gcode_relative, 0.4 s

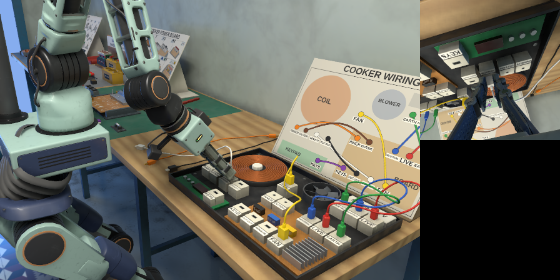R 289 -315 862, 65 -1 -76, 3 100 0, 15. Base. Camera -195 -942 1257, 53 76 -38, 82 -58 0

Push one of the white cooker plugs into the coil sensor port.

G91 G1 X-0.4 Y0.2 Z0.6 A0.0 B0.0 C0.0 S26.8
